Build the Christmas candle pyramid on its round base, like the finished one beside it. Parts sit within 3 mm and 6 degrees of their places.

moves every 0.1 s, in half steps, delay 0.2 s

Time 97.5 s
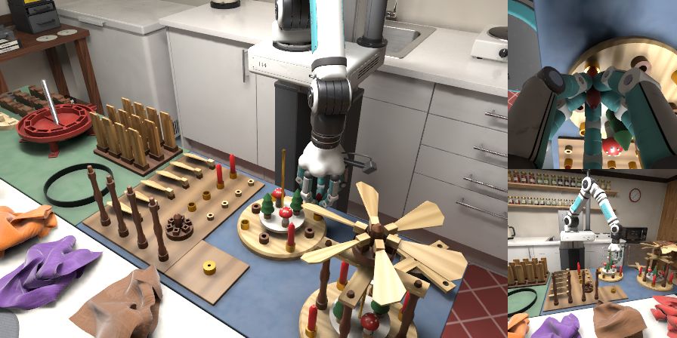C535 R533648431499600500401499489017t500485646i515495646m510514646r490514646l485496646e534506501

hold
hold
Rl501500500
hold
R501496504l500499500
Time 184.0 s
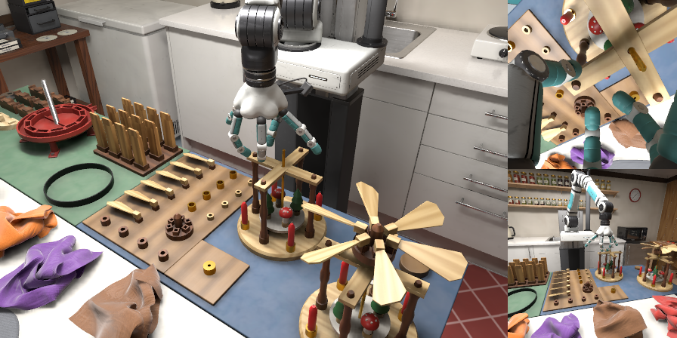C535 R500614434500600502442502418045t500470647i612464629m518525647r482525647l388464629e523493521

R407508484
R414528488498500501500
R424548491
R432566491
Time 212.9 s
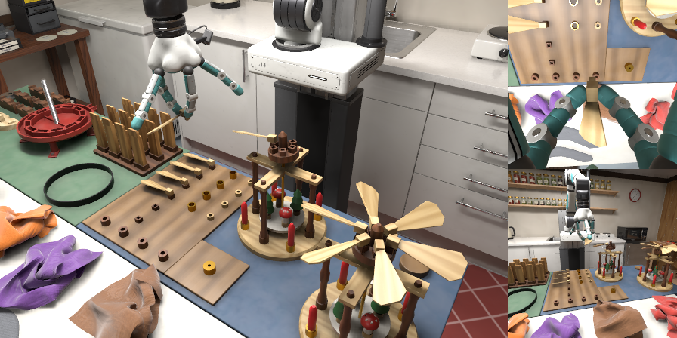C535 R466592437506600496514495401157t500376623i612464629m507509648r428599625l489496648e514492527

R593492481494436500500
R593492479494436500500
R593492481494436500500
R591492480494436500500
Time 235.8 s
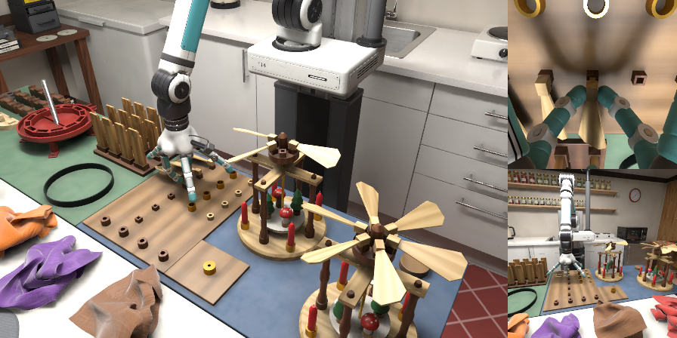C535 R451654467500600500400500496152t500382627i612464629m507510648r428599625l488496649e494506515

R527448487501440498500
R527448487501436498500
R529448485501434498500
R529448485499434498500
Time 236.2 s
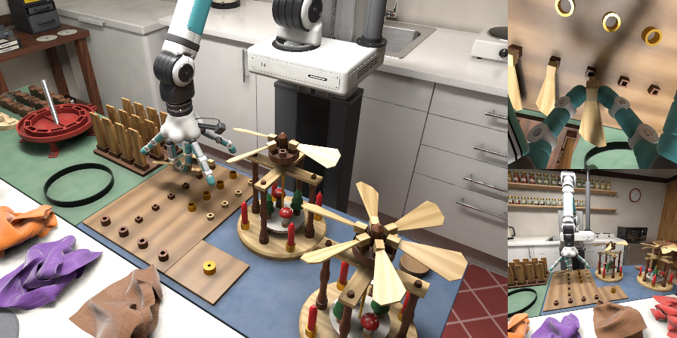C535 R455644464501600500407501464152t500382627i612464629m507510648r428599625l488496649e499501518

R529448487499436496500
R529448487501436496500
R529448487499434498500
R529448487499434498500
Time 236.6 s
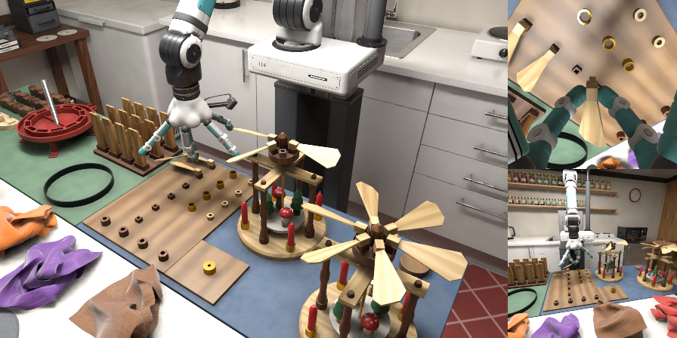C535 R462632460502600501440502420152t500382627i612464629m507510648r428599625l488496649e507495524

R529448487499436496500
R529448485499436496500
R529450485499436498500
R529448487497434497500
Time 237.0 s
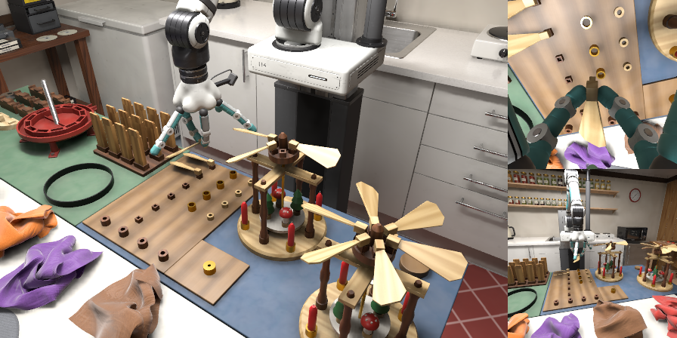C535 R468620457504600502485502401152t500382627i612464629m507510648r428599625l488496649e513492528

R529448487497434495500
R529448487497436495500
R529448487497436497500
R529448487497434497500
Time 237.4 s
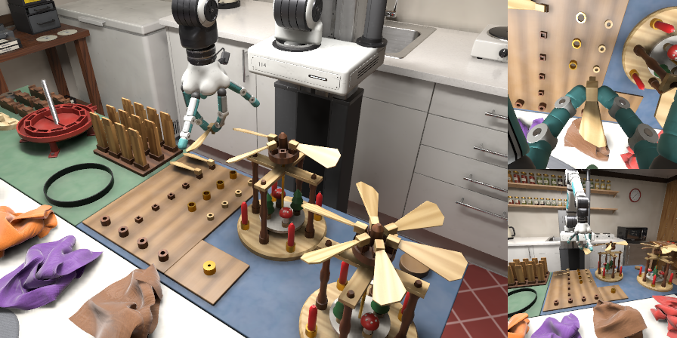C535 R475609453505600502534501406152t500382627i612464629m507510648r428599625l488496649e517490532

R529448487497434495500
R529452485497436495500
R534462485497436495500
R540472482495434495500
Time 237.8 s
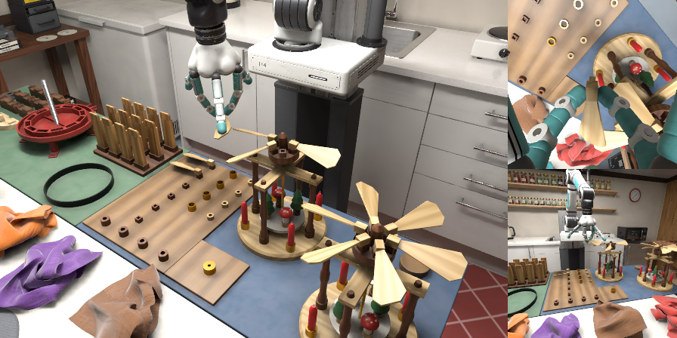C535 R481598450507600503575497434152t500382627i612464629m507510648r428599625l488496649e521488535

R548484478495434495500
R551494473495436496500
R553502474495436496500
R553500474495436495500
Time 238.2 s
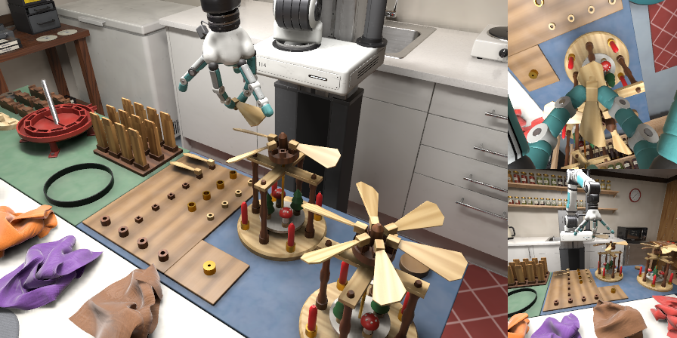C535 R490592444508600504597493477152t500382627i612464629m507510648r428599625l488496649e523488534

R553500474495436495500
R555500474493436494500
R555500474493436494500
R553500474493436494500
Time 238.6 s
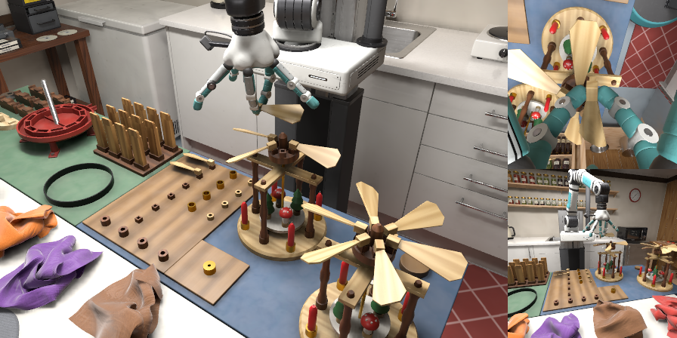C535 R502593438509599505596490526152t500382627i612464629m507510648r428599625l488496649e524489530

R551504475493434494500
R546508478493436496500
R533522487493446496500
R519534493495458496500
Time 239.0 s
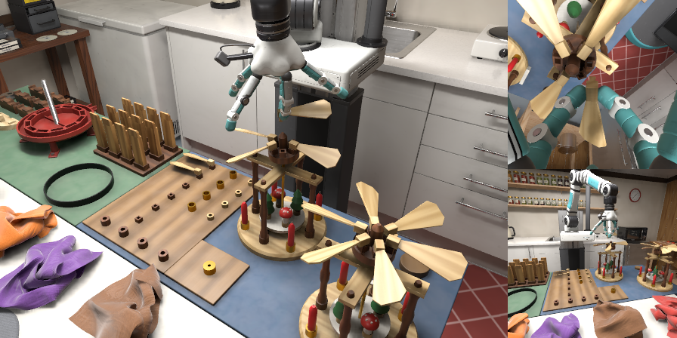C535 R513593431511599505572489569152t500382627i612464629m507510648r428599625l488496649e526491526

R509534498497474497500
R503528503499490498500
R500514506
R498504506500500500500
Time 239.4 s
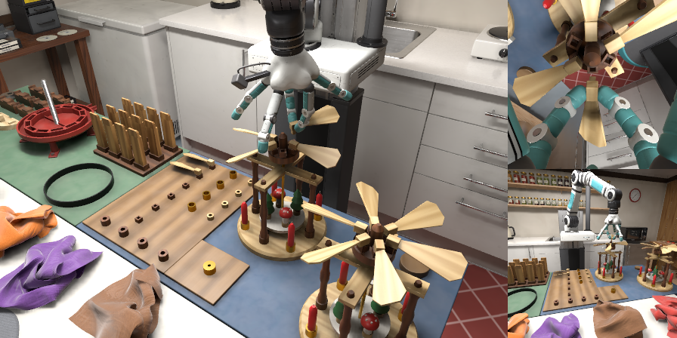C535 R517600429511599506550489586152t500382627i612464629m507510648r428599625l488496649e526493522

hold
hold
hold
hold
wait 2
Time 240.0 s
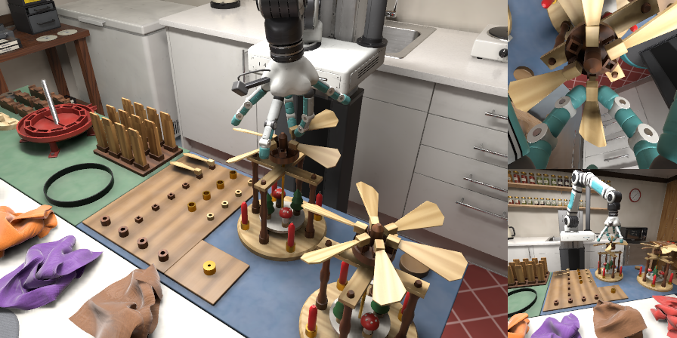C535 R517601429512599506550489586152t500382627i612464629m507510648r428599625l488496649e526493522

hold
R501500504498500499500
R501502504494500498500
R500504506494500498500
R501502504496500499500
R501502502
R501504504
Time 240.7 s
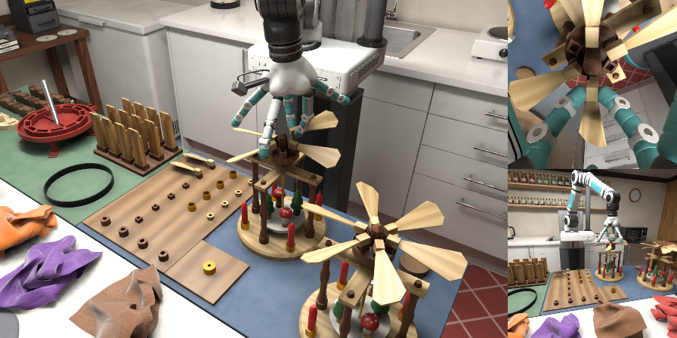C535 R517601429512599503550491586152t500382627i612464629m507510648r428599625l488496649e526492523

R501508504
R501508504
R501506504
hold
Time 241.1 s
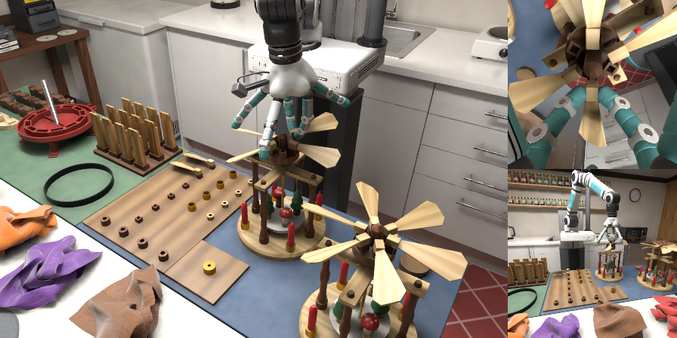C535 R517603429513599503550491586152t500382627i612464629m507510648r428599625l488496649e526492522

hold
hold
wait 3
R503502505497500503500
R505506505496498505500
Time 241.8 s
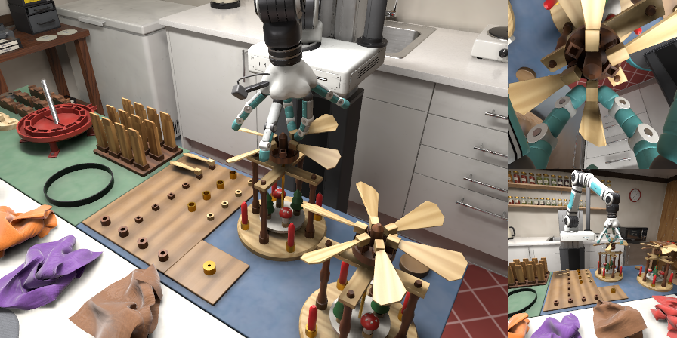C535 R517603429513599503550491586152t500382627i612464629m507510648r428599625l488496649e526492522

R506510508496498507500
R504512507493498509500
R504510507494498507500
R505504505496500505500
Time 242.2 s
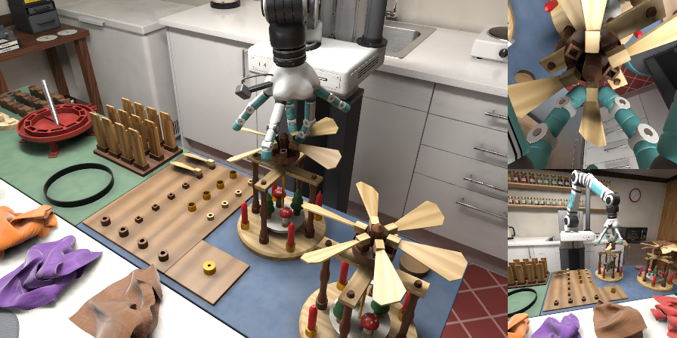C535 R517605430507600499549497587152t500382627i612464629m507510648r428599625l488496649e527492524

hold
R501500504500500500500
R499500504
hold
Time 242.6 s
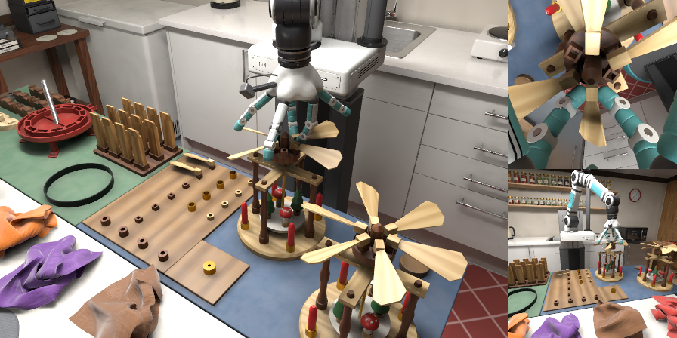C535 R518606430505600498549499587152t500382627i612464629m507510648r428599625l488496649e528491525

hold
Rm503504500l496499500
Rm505507500l493498500
Rl492497500
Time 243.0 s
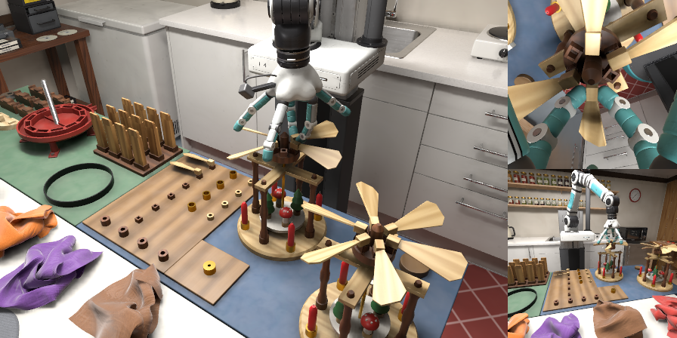C535 R518606430505600498549499587153t500382627i612464629m507510648r428599625l488496649e528491524

Rm505506500
Rm502502499l498499499
hold
hold
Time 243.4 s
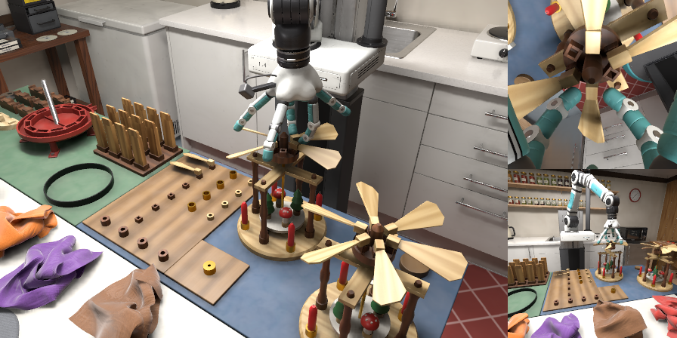C535 R518606430506600498549499587158t500382627i612464629m512517647r428599625l481493648e528491524

Rm499500500l500501499
hold
hold
R501486504l499500500
R501472504500504500500
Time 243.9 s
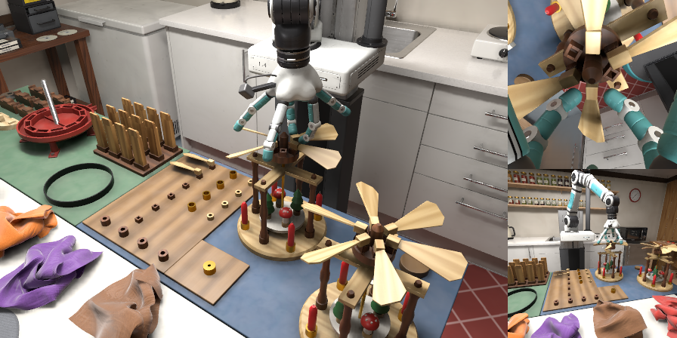C535 R518606430506600498549499587158t500382627i612464629m512517647r428599625l481494647e528491524

R498456506500514500500
R493448510502528501500
R482460518504546501500
R471482527504560499500
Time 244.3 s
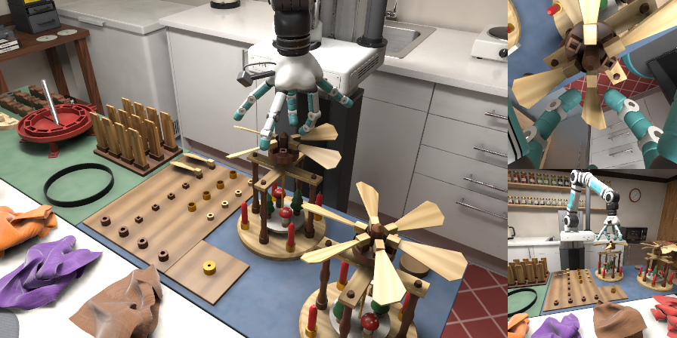C535 R517597431505600498558499581158t500382627i612464629m512517647r428599625l481494647e528490529

R463498535502566499500
R456504539502568501500
R456508539504568501500
R456508539504566499500
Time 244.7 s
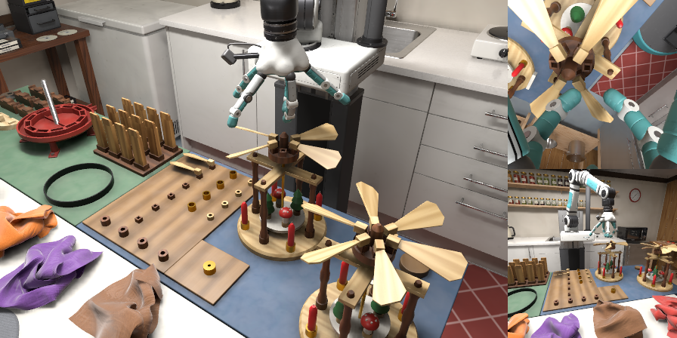C535 R509595437505600498589497545158t500382627i612464629m512517647r428599625l481494647e527488534

R456508539504566501500
R455506541504568501500
R457508542504568501500
R455508539502566501500
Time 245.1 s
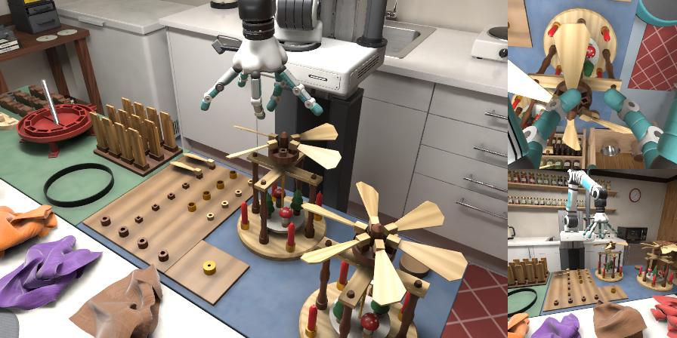C535 R499597445504600499600496496158t500382627i612464629m512517647r428599625l481494647e526487538

R456510539502566501500
R458512538502568501500
R463522535504568501500
R466530530504566501500
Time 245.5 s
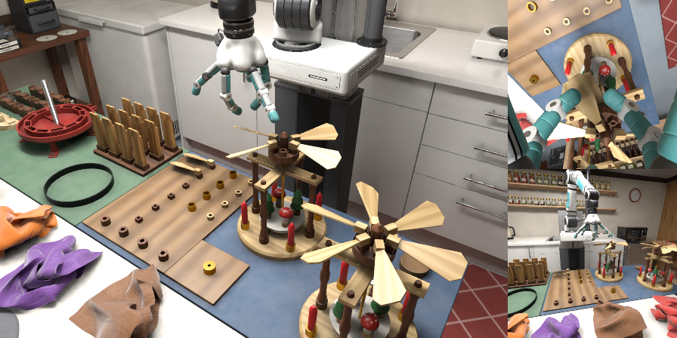C535 R490599452503600498585496447158t500382627i612464629m512517647r428599625l481494647e525486541

R470540527502566501500
R471544527502568501500
R473546528502568501500
R474546526502566501500
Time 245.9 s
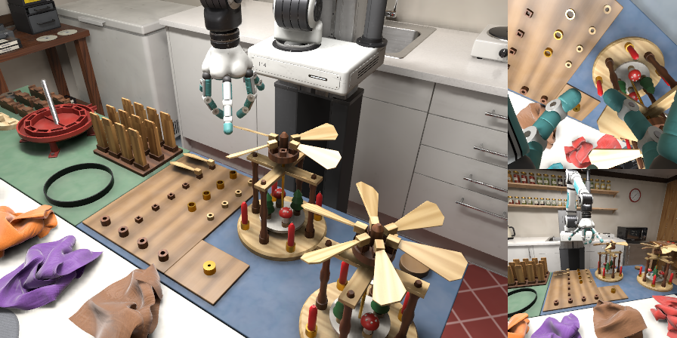C535 R483608458503600499548498412158t500382627i612464629m512517647r428599625l481494647e522487539

R474546526502566501500
R472546525502568501500
R472546525502568501500
R471546527499568502500
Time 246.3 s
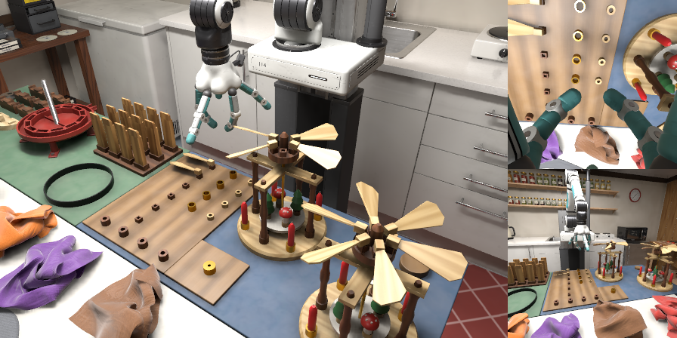C535 R477618463502600500499500400158t500382627i612464629m512517647r428599625l481494647e518489536

R473546528499568502500
R474544526502566501500
R472546525502566501500
R472546525499568502500
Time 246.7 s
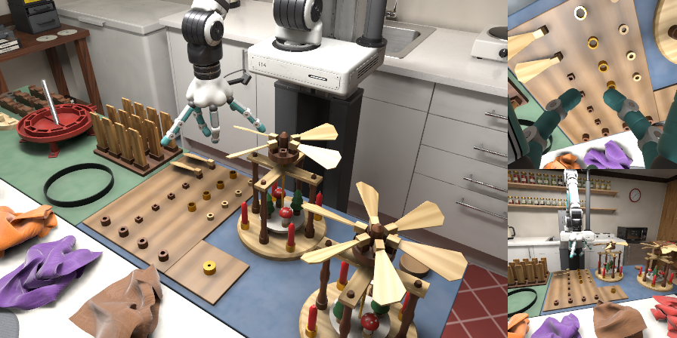C535 R471628468502600500450500413158t500382627i612464629m512517647r428599625l481494647e513491531

R471546527499568502500
R474546526502566501500
R474546526502566501500
R472546525499566502500
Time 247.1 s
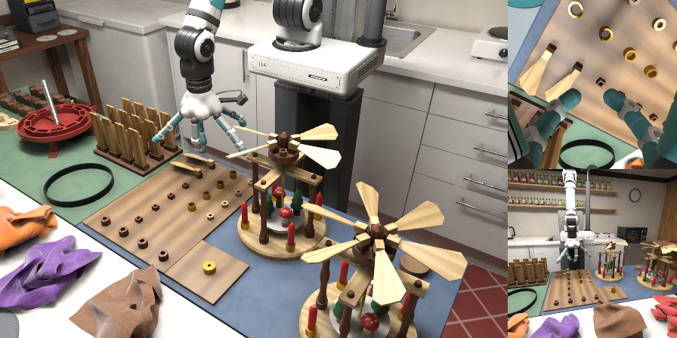C535 R464638473501600500414501449158t500382627i612464629m512517647r428599625l481494647e507494527

R474546524499560502500
R479544521500552500500
R488536513500534500500
R493526509499518502500
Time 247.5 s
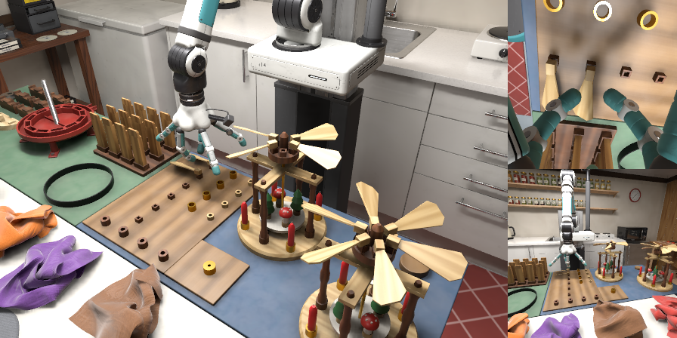C535 R459648477501600500400501492158t500382627i612464629m512517647r428599625l481494647e499499523

R498512506
R501504504
hold
hold
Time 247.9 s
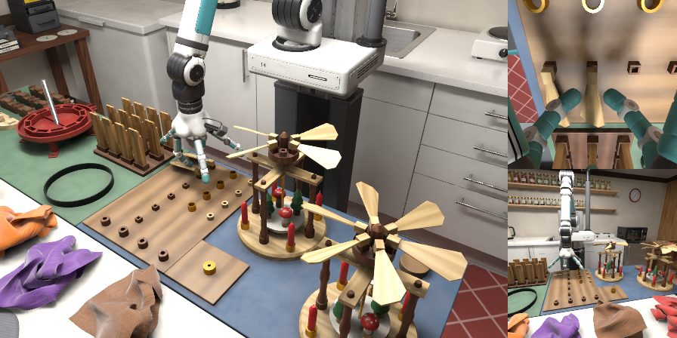C535 R458651478500600500400500500158t500382627i612464629m512517647r428599625l481494647e497500521

R502512501
R502526501
R501532502
R499530502
R499524502
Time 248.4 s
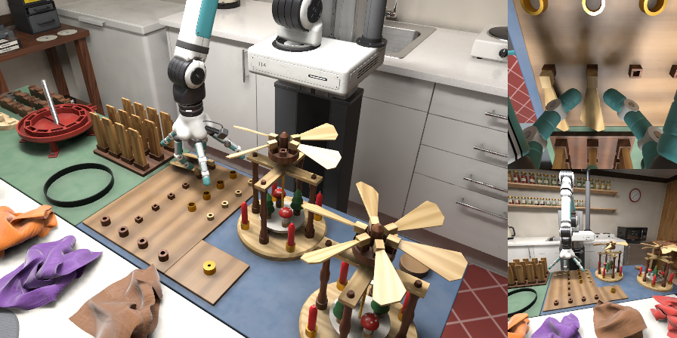C535 R458655478500600500400500499158t500382627i612464629m512517647r428599625l481494647e495503519

R501516504
R501508504
hold
R501500502
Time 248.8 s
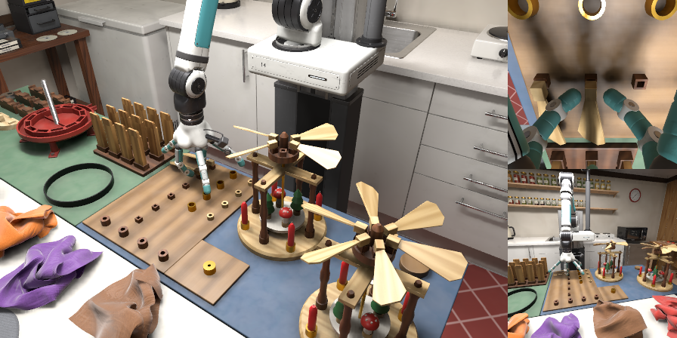C535 R458659478500600500400500499158t500382627i612464629m512517647r428599625l481494647e494505517

hold
Rm495493500l508502500
hold
Rm495493499l508502499
Rl505502499
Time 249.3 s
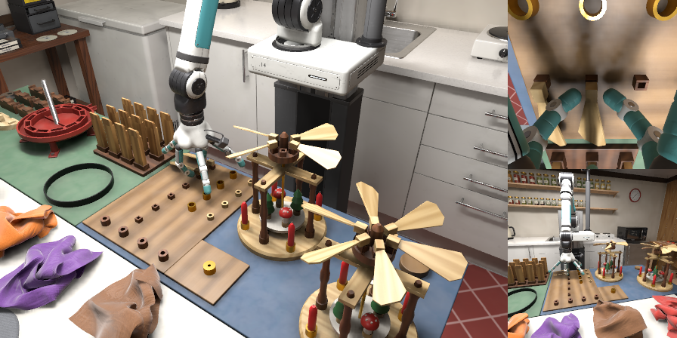C535 R458659478500600500400500499156t500382627i612464629m510514647r428599625l484495648e493505517

Rm497495499l506502499
Rm496494498l508504497
Rm494492497l511505496
Rm493491495l512506494
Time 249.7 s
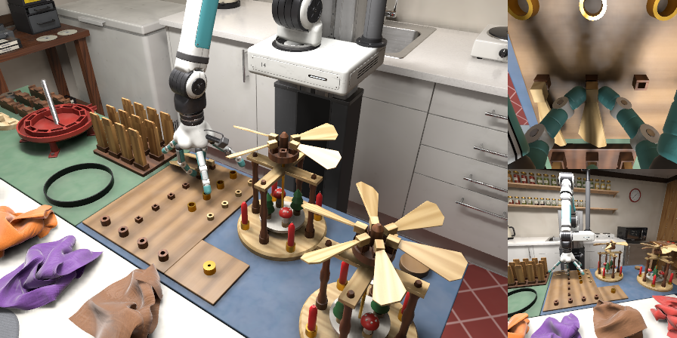C535 R458659478500600500400500499153t500382627i612464629m508510648r428599625l488495648e493505517

Rm491490493l513507492
Rl512508492
hold
hold
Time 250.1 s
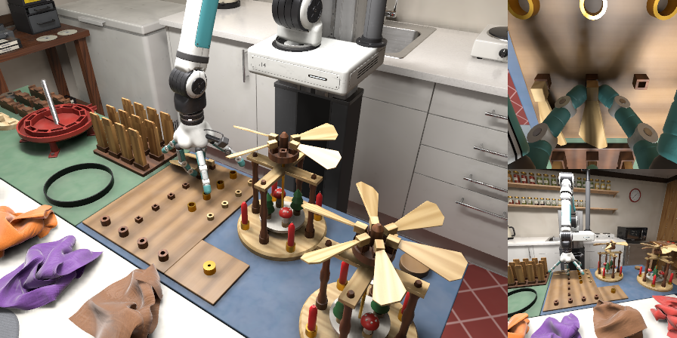C535 R458659478500600500400500499152t500382627i612464629m508509648r428599625l489496648e493505517

R501494502
R501484502
R508466500500496500500
R520450497498490499500
R541438493498480499500
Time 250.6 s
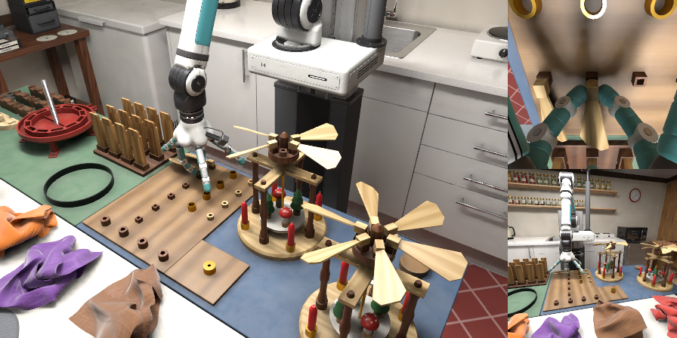C535 R458657478500600500400500499152t500382627i612464629m508509648r428599625l489496648e494504518

R559432490500470500500
R568428486500464500500
R573428484500460500500
R575428484498460499500
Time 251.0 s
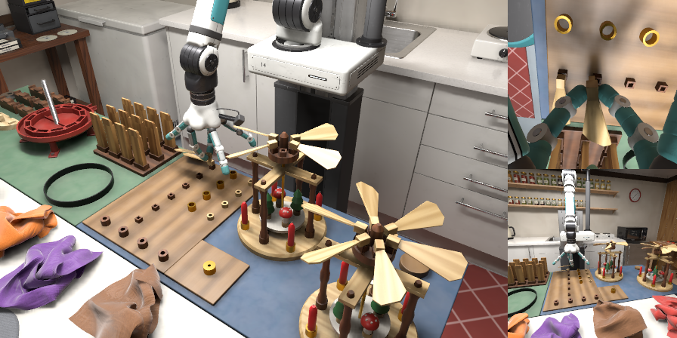C535 R470641475499600499402499478152t500382627i612464629m508508648r428599625l489496648e509494527

R575428484498460499500
R573426484500460500500
R573426484501460498500
R573426484501462498500
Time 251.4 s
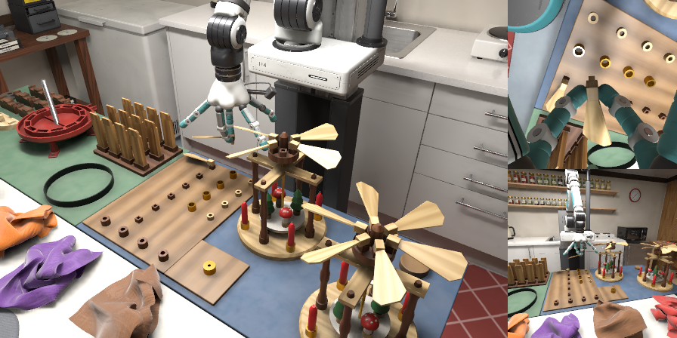C535 R486625471499600499414498450152t500382627i612464629m508508648r428599625l489496648e522487539

R570426480498462499500
R559426469498460499500
R544426456500460500500
R530428440500460500500
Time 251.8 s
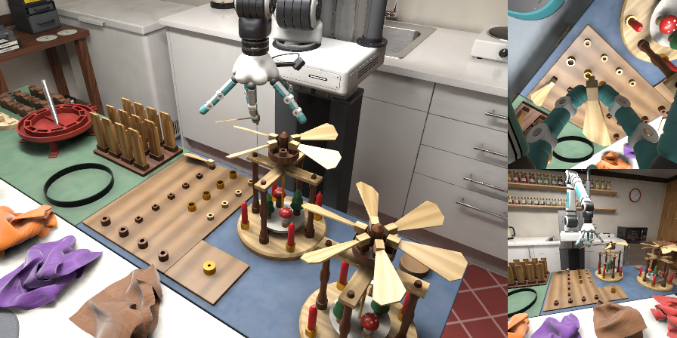C535 R501609465499600498432498426152t500382627i612464629m508508648r428599625l489496648e529485550

R520428431500460500500
R515428427500462500500
R514426429498462499500
R514426429498460499500
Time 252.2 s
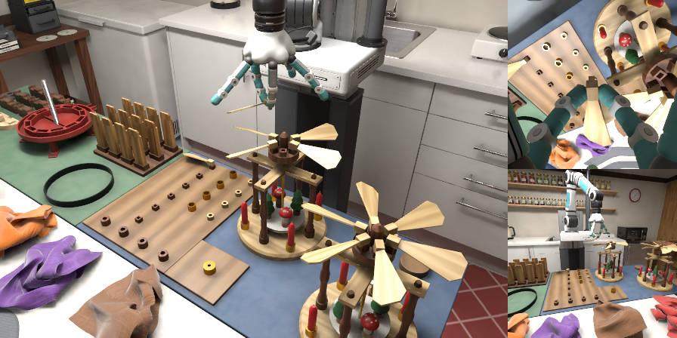C535 R506593450499600498457498410152t500382627i612464629m508508648r428599625l489496648e529485547

R514426429498460501500
R514428429499462502500
R513432431499462502500
R514446437498460501500
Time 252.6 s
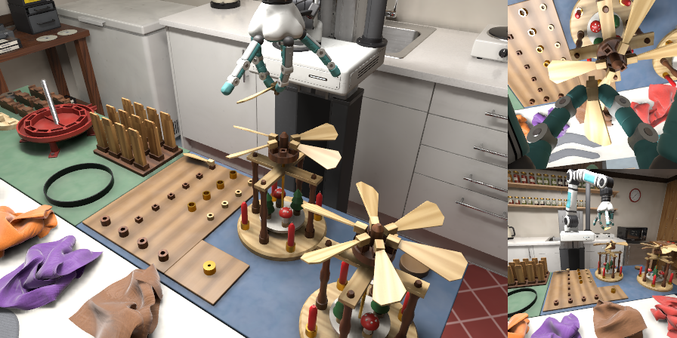C535 R509577434499600497486497401152t500382627i612464629m508508648r428599625l489496648e529487539

R513470448498460501500
R507516467498462501500
R504562487498462501500
R502590499499460502500
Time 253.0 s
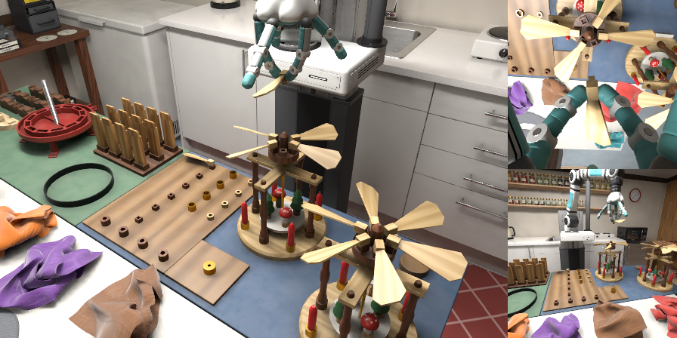C535 R511571422499600496516496401152t500382627i612464629m508508648r428599625l489496648e528489529

R501600502499462502500
R501600504498466501500
R500588506498474501500
R500562506498484499500
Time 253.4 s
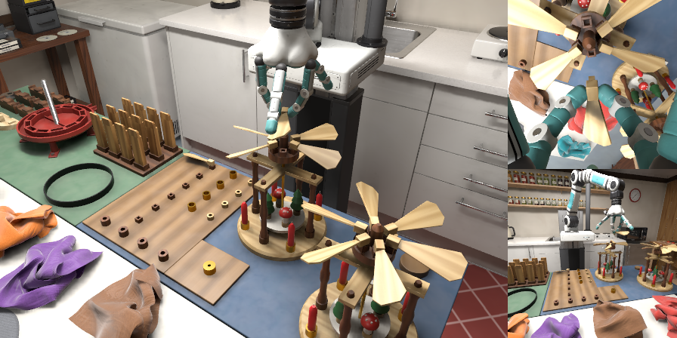C535 R511592421499600496543496410152t500382627i612464629m509508648r428599625l489496648e527492524

R501536504500494500500
R499516504
hold
hold
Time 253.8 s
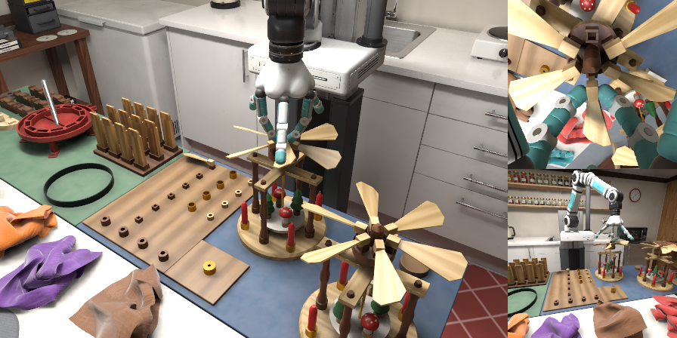C535 R511601421499600496549496413152t500382627i612464629m509508648r428599625l489496648e527493520

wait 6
R501500504501502498500
R501502502501508496500
R499504502502510494500
R499502504501508496500
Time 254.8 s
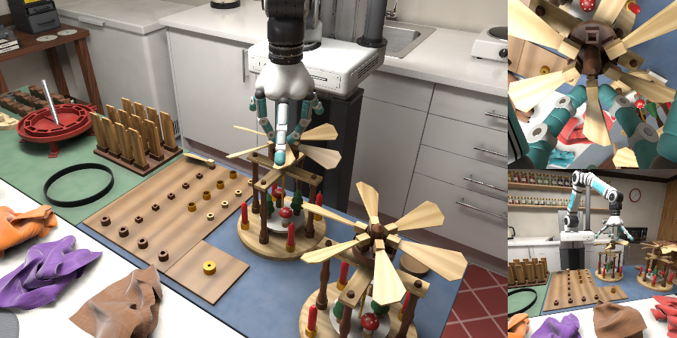C535 R511601421500600496548496412152t500382627i612464629m509508648r428599625l489496648e527493520

R499502504
R501504504
R501508504
R501508504
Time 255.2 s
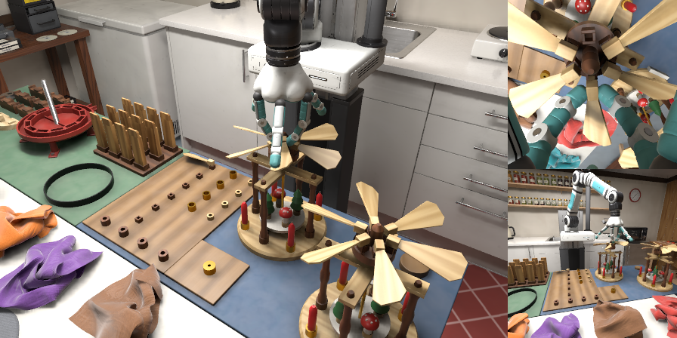C535 R511602421502600497544496410152t500382627i612464629m509508648r428599625l489496648e526494519

R501506504
hold
hold
hold
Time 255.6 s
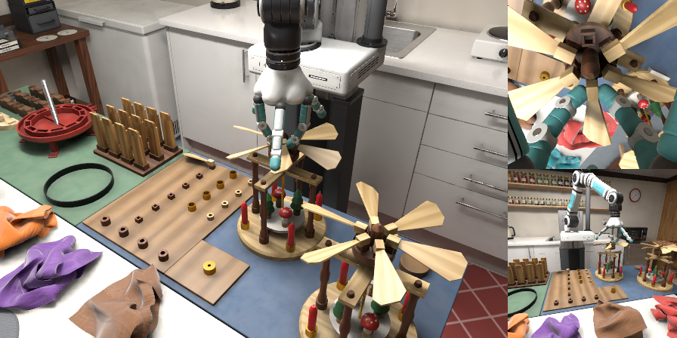C535 R511604421502600497544496410152t500382627i612464629m509508648r428599625l489496648e526494519

hold
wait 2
R501502502
R501506504
R503510505498498501500
